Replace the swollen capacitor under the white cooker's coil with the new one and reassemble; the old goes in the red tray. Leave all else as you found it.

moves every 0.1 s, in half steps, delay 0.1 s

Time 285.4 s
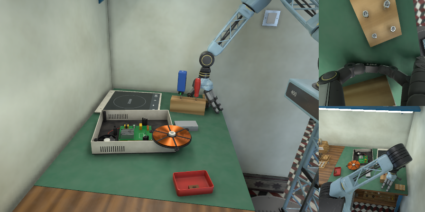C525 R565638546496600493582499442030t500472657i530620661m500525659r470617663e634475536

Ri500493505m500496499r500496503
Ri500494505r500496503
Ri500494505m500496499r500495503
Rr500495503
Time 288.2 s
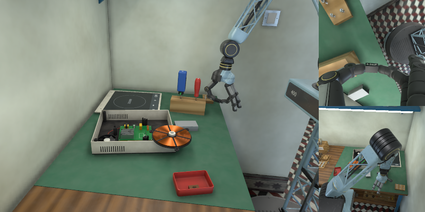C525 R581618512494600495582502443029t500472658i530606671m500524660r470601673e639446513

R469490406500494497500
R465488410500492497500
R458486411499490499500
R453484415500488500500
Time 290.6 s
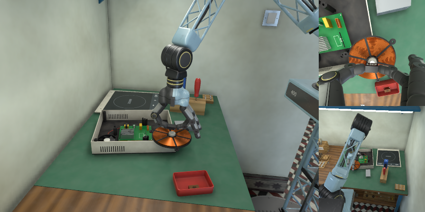C525 R516612438500600498599499484029t500472658i530606671m500524660r470601673e580456481

R501512501496500501500
R504522504490498501500
R504522504490498501500
R501518501
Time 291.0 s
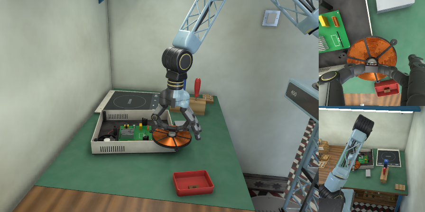C525 R516616438500600493599499485029t500472658i530606671m500524660r470601673e580459486

hold
R500504500
R501500501
hold
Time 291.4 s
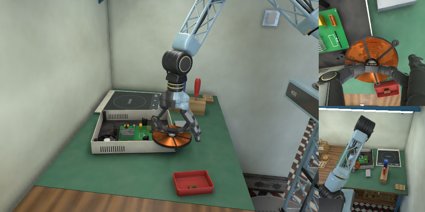C525 R516617438500600492599499485029t500472658i530606671m500524660r470601673e579460486

hold
R500502500
R500504500
hold
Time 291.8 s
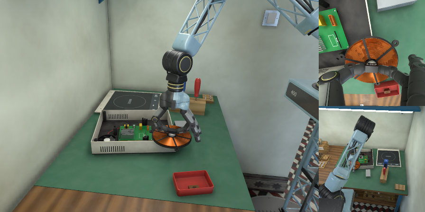C525 R516617438500600492599499485029t500472657i530606671m500524660r470601673e579460486

R500500500
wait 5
Rt500502499m500496498r500499500
Rt500501500m500499500r500499500
Rt500499500m500501500r500501500
Rr500501500
Rt500499500m500501500
Rt500498500m500501500
Rt500496500m500503500
Rt500492500i500506496m500508500r500508496
Rt500494500i500512491m500507500r500515490
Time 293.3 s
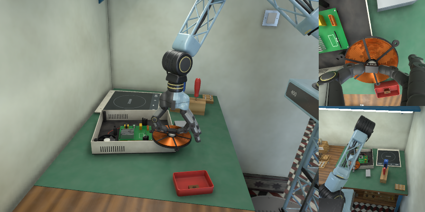C525 R516618438500600492599499485038t500468657i530607671m500529660r470603673e579460486

Ri500512491r500515490
Ri500512490r500513491
Ri500509493r500510492
Rr500507494
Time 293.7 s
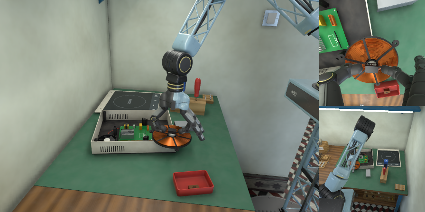C525 R516618438500600492599499485046t500464657i530620661m500533660r470619662e579460486

hold
R500494500t500501501i500501499m500499500r500503498
R501476499i500499500m500497499r500501500
R501456499t500502500i500496503m500495498r500494505
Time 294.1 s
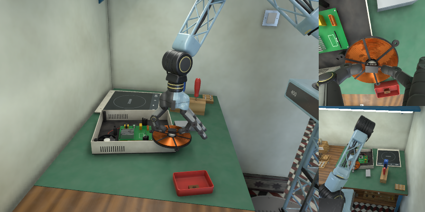C525 R516617438500600492599499485046t500464658i530624658m500533660r470625657e580459486

R501454501t500499501i500502498m500499500r500499500
R500464500t500500499i500503497m500502501r500502498
R499480501t500500499i500507494m500503501
Rt500501500i500503497
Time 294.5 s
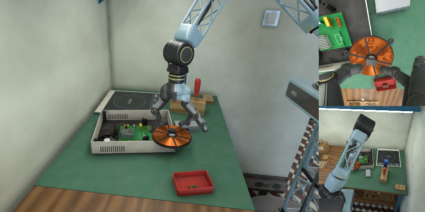C525 R516608438499600492599499485044t500465658i530619662m500532660r470623658e585455486

Ri500505496
hold
Rt500499500
Rt500493507i500501499m500507506
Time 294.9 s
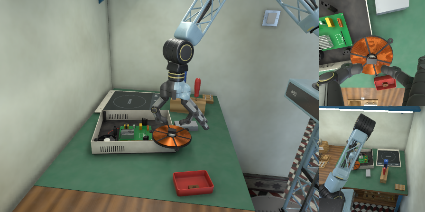C525 R516607438499600492599499485045t500465658i530624657m500533660r470625657e585455486

Rt500478517m500525517
Rt500459519m500544518
Rt500452511m500548510
Rt500467504
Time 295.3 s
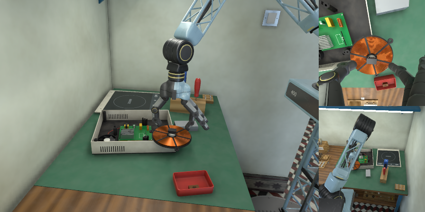C525 R516607438500600492599499485124t500429678i530624657m500576679r470625657e585455486

Rm500514499
Rt500495500m500504500
Rt500498500m500501500
Rt500498498m500498500
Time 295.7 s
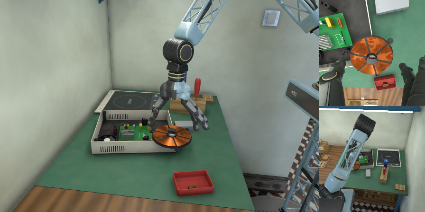C525 R516607438500600492599499485152t500411678i530625657m500591678r470625657e585455486

Rt500502498m500494500
Rt500505499m500491500
Rt500508499m500490499
Rt500510499m500490499
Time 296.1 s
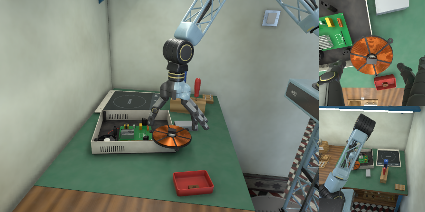C525 R516607438500600492599499485138t500418676i530625657m500579678r470625657e585455486

Rt500509500m500490500
Rt500507500m500490500
Rt500506500m500489500
Rt500506500m500489500
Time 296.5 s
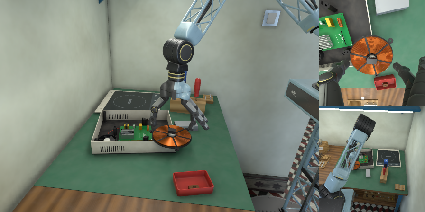C525 R516607438500600492599499485116t500427676i530625657m500566678r470625657e585455486

Rt500507499m500489500
Rt500508499m500489500
Rt500508499m500488500
Rt500508500m500488500
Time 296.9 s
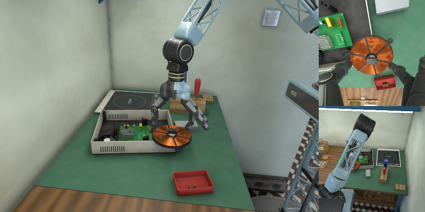C525 R516607438500600492599499485097t500434676i530625657m500554678r470625657e585455486

Rt500509500m500488500
Rt500509500m500488500
Rt500510500m500489500
Rt500509500m500489500
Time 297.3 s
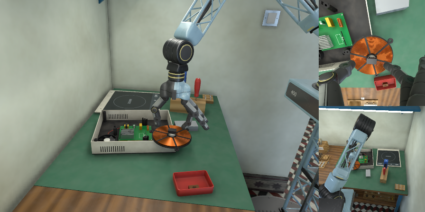C525 R516607438500600492599499485071t500445676i530625657m500539678r470625657e585455486

Rt500509500m500495500
Rt500510500m500496500
Rt500511500
Rt500512500
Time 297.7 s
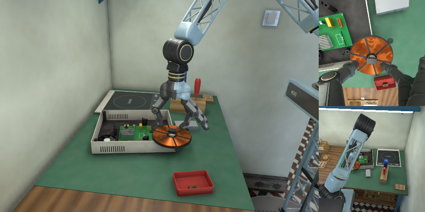C525 R516607438500600492599499485055t500456676i530625657m500534678r470625657e585455486

Rt500501500m500498500
Rt500502500i500496503m500493499r500496504
Rt500502500i500500499m500499500r500500501
Rt500505500i500501499m500501500
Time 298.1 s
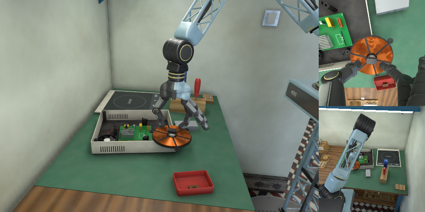C525 R516607438500600492599499485048t500459676i530622659m500530678r470624658e585455486

Rt500505500
Rt500501500m500501500
Rt500503499i500496503m500495499r500499501
Rt500501500i500500501m500501500r500501499
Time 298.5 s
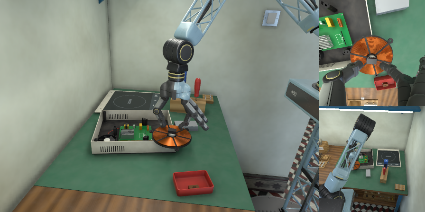C525 R516607438500600492599499485044t500463676i530623658m500530677r470623659e585455486

Rt500502500
hold
Rr500502498
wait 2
Rr500503497
hold
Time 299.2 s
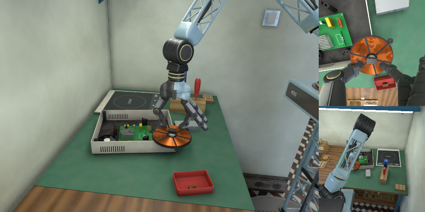C525 R516607438500600492599499485045t500464676i530624657m500533678r470622659e585455486

hold
R500500500501518499500
R501500499503538500500
R500498497504556499500
R500498497504566499500
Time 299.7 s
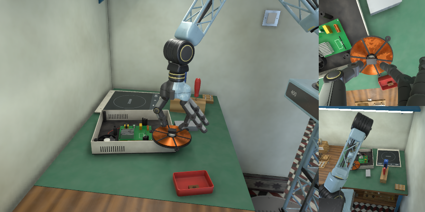C525 R516607438498600495589499454045t500464676i530624657m500533678r470622659e584451480

R499498501504572499500
R500498500504574499500
R500498500504574496500
R500498500504574496500
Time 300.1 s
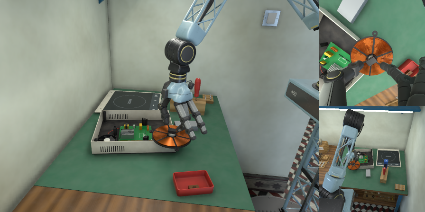C525 R516607438498600498556499417045t500464676i530624657m500533678r470622659e583446468

R500500500504574496500
R500498500502574496500
R499498501502574496500
R500500503500574494500
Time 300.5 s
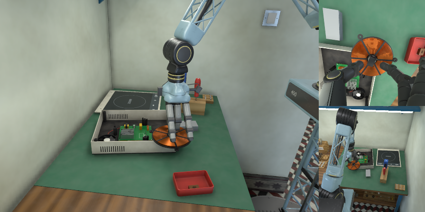C525 R516607438501600500495500400045t500465676i530624657m500533678r470622659e581444459

R501500499500574494500
R500498500499574496500
R499498501499574496500
R499500501499572496500
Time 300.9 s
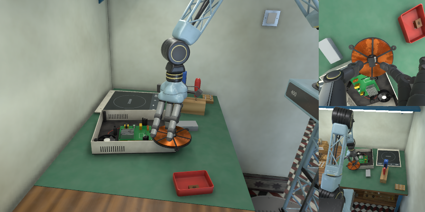C525 R516607438504600497442500418045t500465676i530624657m500533678r470622659e580444453

R500500500495572494500
R501500501490572492500
R501500507485568489500
R501502507479562489500
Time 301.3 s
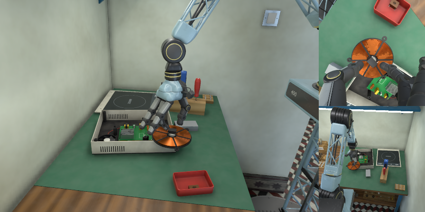C525 R516607439507599486409500459045t500465676i530624657m500533678r470622659e580445454

R500504508469554490500e502518568
R501504510462546491500
R502504511458536492500e508532598
R504506513455530495500e505540595
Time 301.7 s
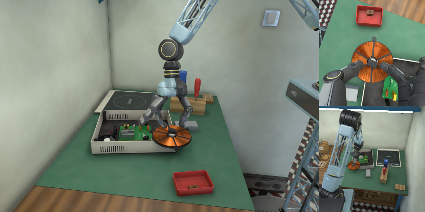C525 R516608440505592462401500489045t500465676i530624657m500533678r470622659e581450470

R504506510452526497500e504546594
R502508511449524500500e504552594
R502508511449524503500e510560604
R504508510452524506500
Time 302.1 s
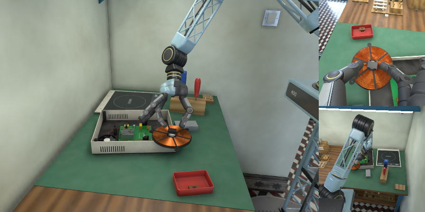C525 R516609442495573432400501508045t500465676i530624657m500533678r470622659e582460490

R505508509456522508500
R504508507461518508500
R503514506470514506500
R503520503480510505500
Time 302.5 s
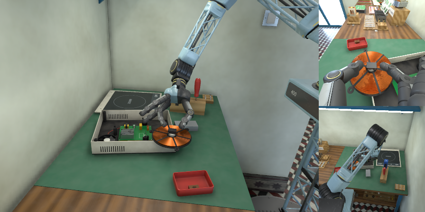C525 R516610443482552416402500522045t500465676i530624657m500533678r470622659e587474511

R503518500490506504500
hold
hold
hold
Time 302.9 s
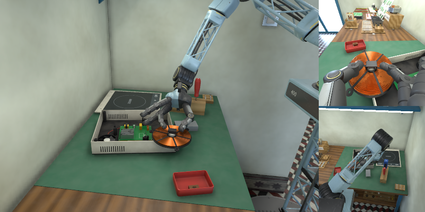C525 R517613443479548415403500524045t500465676i530624657m500533678r470622659e588479515

R500506500
R499514499499498501500
R497516497
R500514497
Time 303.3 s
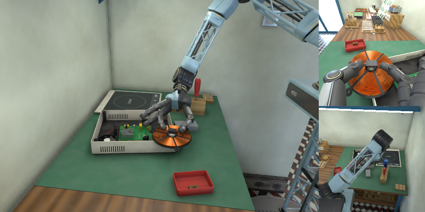C525 R516615443479547414403500523045t500465676i530624657m500533678r470622659e587482516

R500506497
hold
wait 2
Rt500501500m500499500r500502498
Rt500505500m500495500
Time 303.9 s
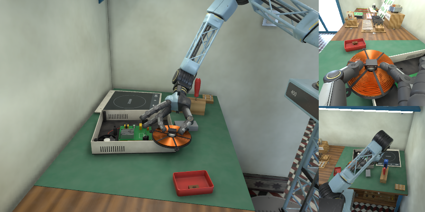C525 R516616443479547414403500524045t500465676i530624657m500533678r470622659e587482516

Rt500508500m500492500
Rm500494500r500503497
Rt500503499i500497502m500496499r500502498
Rt500501500i500501500m500500501r500504497
